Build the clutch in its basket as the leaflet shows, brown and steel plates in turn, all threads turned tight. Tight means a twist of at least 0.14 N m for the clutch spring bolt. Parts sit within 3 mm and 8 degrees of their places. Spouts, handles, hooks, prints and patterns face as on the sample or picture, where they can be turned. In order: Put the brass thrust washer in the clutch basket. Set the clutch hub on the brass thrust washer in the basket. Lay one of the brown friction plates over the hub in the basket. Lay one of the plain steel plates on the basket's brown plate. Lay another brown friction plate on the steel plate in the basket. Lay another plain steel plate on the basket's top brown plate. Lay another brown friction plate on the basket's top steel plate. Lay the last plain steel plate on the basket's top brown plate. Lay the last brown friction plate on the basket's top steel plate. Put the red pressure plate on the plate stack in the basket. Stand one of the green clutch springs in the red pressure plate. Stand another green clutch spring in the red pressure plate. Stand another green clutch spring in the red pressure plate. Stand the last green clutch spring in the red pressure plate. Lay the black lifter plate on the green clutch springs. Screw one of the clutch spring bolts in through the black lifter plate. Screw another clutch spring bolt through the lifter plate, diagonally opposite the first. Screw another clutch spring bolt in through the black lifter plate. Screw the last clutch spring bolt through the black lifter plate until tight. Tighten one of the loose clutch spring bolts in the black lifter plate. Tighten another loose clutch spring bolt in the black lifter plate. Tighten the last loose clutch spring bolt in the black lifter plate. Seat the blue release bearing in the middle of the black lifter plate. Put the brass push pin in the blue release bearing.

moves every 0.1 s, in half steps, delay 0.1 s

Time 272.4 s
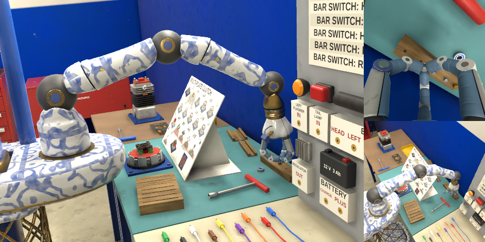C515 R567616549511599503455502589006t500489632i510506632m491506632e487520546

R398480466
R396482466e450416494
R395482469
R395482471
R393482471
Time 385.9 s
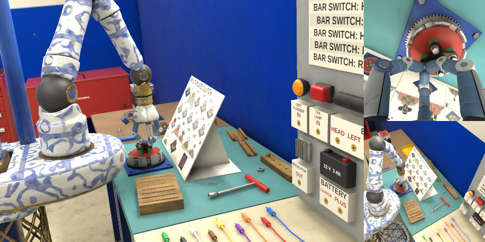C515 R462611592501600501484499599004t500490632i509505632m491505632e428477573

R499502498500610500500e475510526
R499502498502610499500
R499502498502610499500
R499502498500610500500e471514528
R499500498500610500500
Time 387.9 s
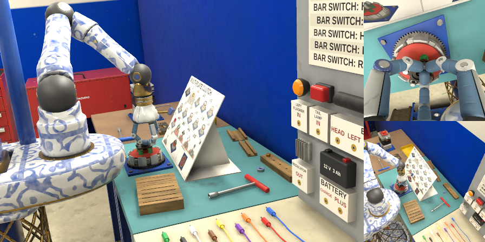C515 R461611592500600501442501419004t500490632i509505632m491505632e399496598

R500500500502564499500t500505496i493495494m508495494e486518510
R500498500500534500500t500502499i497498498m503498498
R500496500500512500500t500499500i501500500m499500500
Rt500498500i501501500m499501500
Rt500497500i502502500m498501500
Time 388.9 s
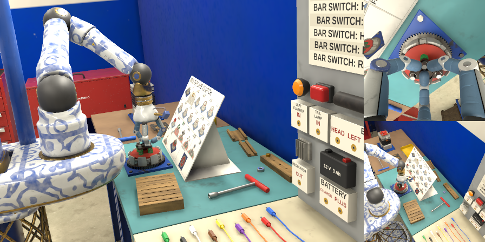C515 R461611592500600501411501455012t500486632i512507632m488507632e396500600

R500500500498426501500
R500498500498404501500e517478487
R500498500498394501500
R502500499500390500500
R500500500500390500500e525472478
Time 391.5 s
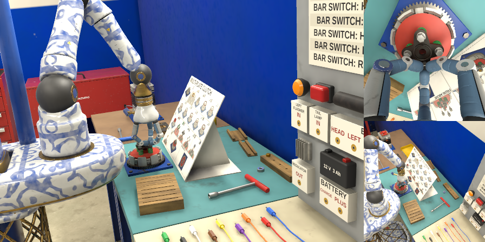C515 R462611592501600500590499544005t500489632i509506633m491505632e419480581

Rt500503498i495497496m504497497
hold
Rt500504498
Rm505497497
Ri494497496m506497496
Rt500505498i494496496
R499500498500512500500t500505497i493496495m507496495
R499500498502530499500t500506496i492495494m508495494
R500500500502548499500
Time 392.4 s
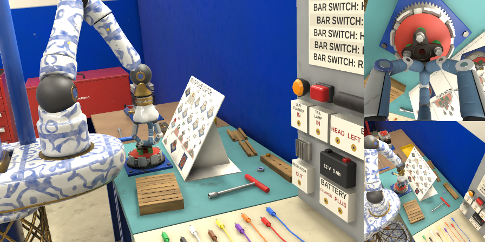C515 R461611592501600500592499539004t500490632i509506633m491505632e418480581

R500500500500562500500t500507496i491494493m509494493
R500500500500570500500t500507495i490494492m510494492e478514523
R500500500500572500500t500508495i489493492
R502500499502564499500t500508494i489493491m511493491
R502500499502548499500t500509494i488493490m512493490
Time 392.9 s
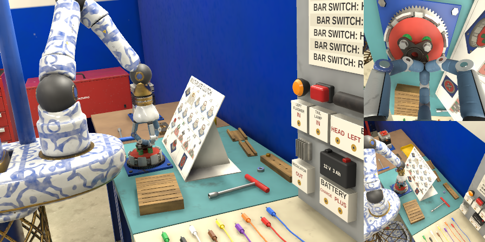C515 R461611592500600500599500483004t500490632i509506633m491505632e414482585

R500500500500536500500i487492490
R500500500500528500500t500510493i487492489m513492489
R500500500500524500500i486492488
R502500499500522500500t500511492i485491488m514491488
R502500499500520500500i485491487m515491487
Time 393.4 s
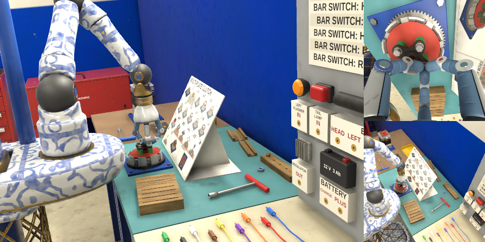C515 R461611592500600501589500455004t500490632i509505633m492505632e412484587

R500500500500518500500t500512491i484491486e490508507
R500500500500518500500m516490486
R500500500500518500500t500513490i483490485m517490485
R502500499500516500500i482490484m517489484
R502500499500514500500
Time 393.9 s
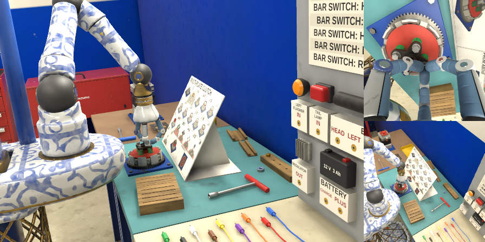C515 R461611592500600501581500441004t500490633i509505633m492505633e410485588

R500500500500514500500t500514489i481489483m518489483
R500500500500516500500i480489482m519488482
R502500499500516500500t500515488i480489481m519488481
R502500499500516500500
R502500499500514500500t500516487i479488480m520487480
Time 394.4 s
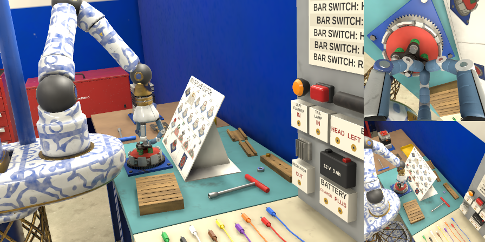C515 R461611592500600500573500431004t500490633i509505633m492505633e409486589

R500500500500514500500i478488479m521487479
R500500500501516498500t500517486i478488478m521487478
R502502499501516498500
R502500499500516500500
R502500499501516502500
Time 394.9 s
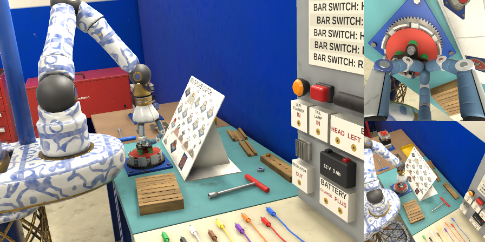C515 R461611592501600501563500423004t500490633i509505633m492505633e408486590

R502500499500512500500
hold
hold
R502500499500512500500
R502500499500520500500
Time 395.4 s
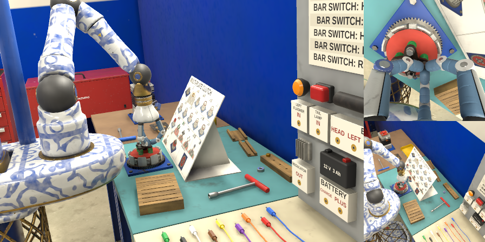C515 R461611592501600501558500419004t500490633i510505633m492506633e408487590

R502502499500516500500
hold
hold
R502500499500516500500e491510511
R502500499500534500500
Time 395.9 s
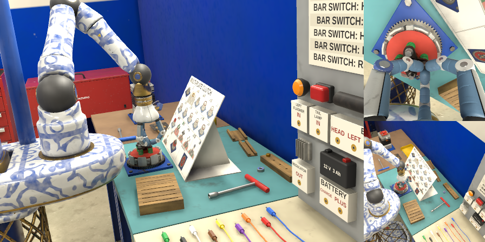C515 R461611592501600501550501414005t500490633i510505633m492506633e407487591

R502502499500550500500i476489477m520485478
R502502499500558500500
R502502499500564500500
R502502499500564500500
R502502499500558500500
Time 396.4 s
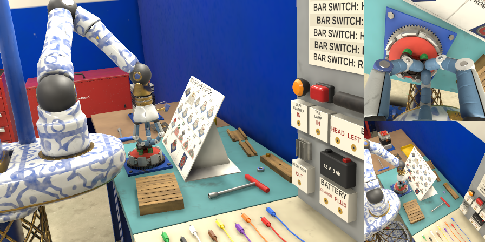C515 R461611592501600501506501400006t500490633i511503633m493508633e404491594

R502502499500552500500i474492477m519481477e485518513
R502502499502542499500
R500502500502532499500
R500502500500518500500i475494477m518481477
R500502500
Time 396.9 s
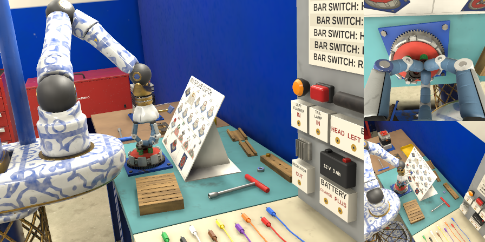C515 R461611592501600501468501405004t500490633i510503633m493507633e401494596

hold
Ri475494478
R500502500500504500500
R500502500500516500500
R500502500500528500500
R500502500500522500500i474495478m518480477
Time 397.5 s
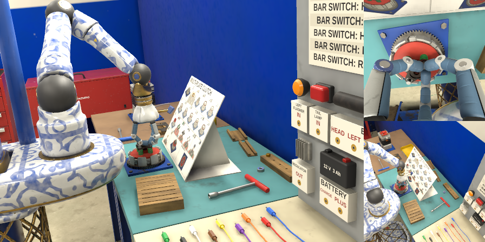C515 R461611592501600501463501407004t500490633i510503633m493507633e400494596

hold
R502502499500504500500
hold
hold
Rt500513490i482492485m517487483
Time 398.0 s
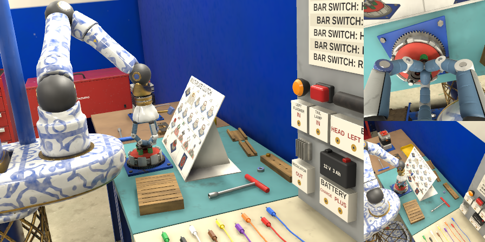C515 R461611592501600501454501411004t500490633i509505633m492506633e400495597

Rt500505497i493498496m506494496
Rt500499500i501500500m499500500
Rt500498500m499501500
Rt500497500i502501500m498501500
Rt500497500i503502500m498501500
R500500500t500496500i505503500m495502500
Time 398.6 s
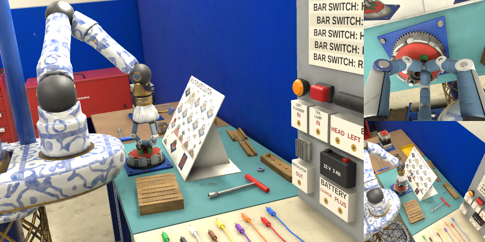C515 R461611592501600501454501411007t500488633i510505633m491507633e400495597

Ri503502500
Rm497500500
hold
hold
R500496500
R498492501500496500500
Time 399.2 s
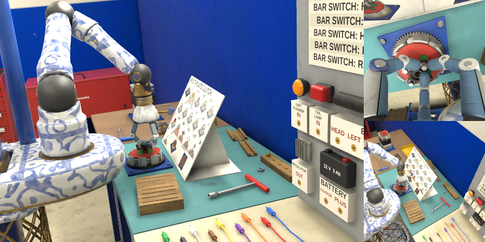C515 R461611592501600501453501411015t500484633i513507633m486508633e400495597

R496490501500480500500e496494495
R495490504501460502500e499488490
R491494505499432502500e506480484
R489498505498412501500e510476478
R488498508498402501500e512472478
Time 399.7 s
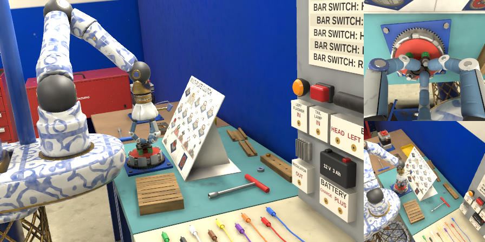C515 R460609593500600501480501402015t500484633i513507633m486508633e400492594

R486500508500402500500e514474477
R488500508500400500500
R487500506498400501500
R488498508498400501500
R486498508498402501500e518478476
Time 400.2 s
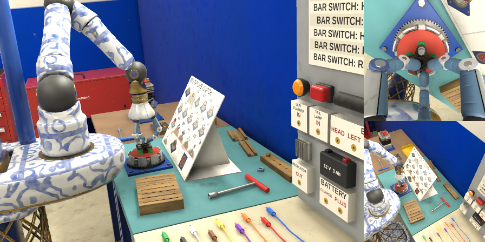C515 R457609594500600500563500423015t500484633i513507633m486508633e404485588

R485500507500402500500e516482478
R485500507501400502500
R488500508498400501500
R488500508498400501500
R488500508500404500500
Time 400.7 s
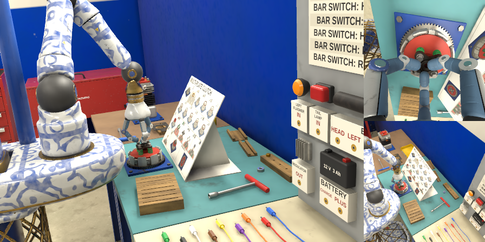C515 R453609596501600500600499501015t500484633i513507633m486508633e408480582

R489500505500412500500e518488484
R491504505500432500500e512496492
R493508504498458501500
R498508501501482502500
R500506500501494502500t500504500i497499500m503498500
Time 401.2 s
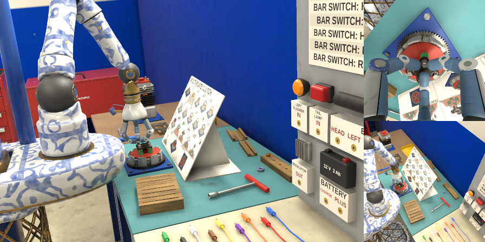C515 R451610598501600500577499564015t500484633i513507633m486508633e412478579

Rt500506500i495498500m505497500
hold
Rt500505500i495497500m505497500
Rt500500499i495497500m505497500
Rt500500499i500499499
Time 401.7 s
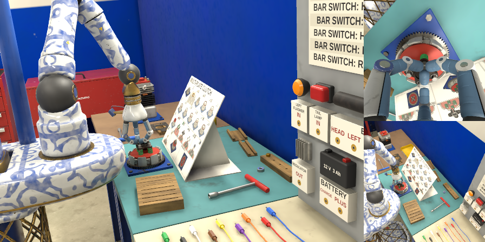C515 R451611598500600501575499566005t500490633i509506633m491505633e414478579

Rt500505497i494497495m505497496
R499502498m505498495
hold
Rt500505497i493496495m506496495
Ri492495494m507496494
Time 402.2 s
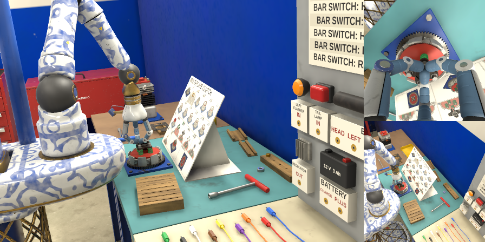C515 R451610598500600501575499566004t500490633i509506633m492505633e414478579

Rt500506496m508495493
Ri491494493
R502502499500504500500t500507495i490494492m509494492
R502502499500520500500
R500502500499540498500t500508495i489493491m510494491
R500502500499558498500i488493490m511493490
R502500499502568499500t500509494i487492490m512493490
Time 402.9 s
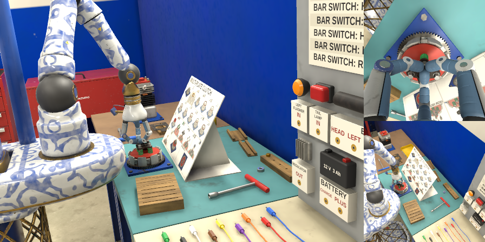C515 R451611598501600500586499550004t500490633i509506633m492505633e412479580

R502500499502572499500i487492489m512492489
R502502499500570500500t500510493i486492488m513492488e474512518
R502502499500558500500
R502500499500544500500t500511492i485491487m514491487
R502500499500534500500
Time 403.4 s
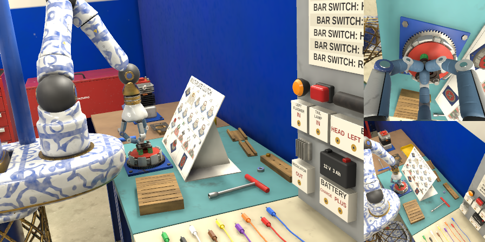C515 R450611598500600501600500496004t500490633i509505633m492505633e407481583

R502500499499526498500t500512491i483491485m515491485
R502500499501522498500
R502500499502522499500t500513490i482490484m517490484
R502500499500522500500
R502500499500520500500t500514490i481489483m518489483
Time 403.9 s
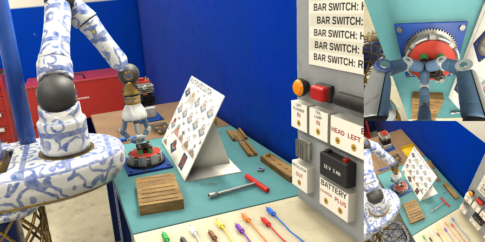C515 R450611598500600501597500474004t500490633i509505633m492505633e405482584

R502502499500518500500t500515489i480489482m518489482
R502500499500516500500i480489481m519488481
R502500499500516500500t500515488i479488480m519488480
R502502499500516500500
R502502499500516500500t500516487i478488478m520487478
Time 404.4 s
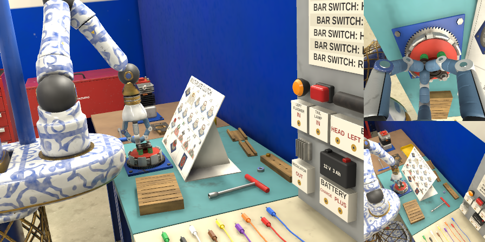C515 R450611598500600501592500460004t500490633i509505633m492505633e404482585

R502500499500514500500
R502500499500514500500t500517486i477487477m521487477
R502500499500516500500e488508508
R502500499500516500500
R502500499499516498500
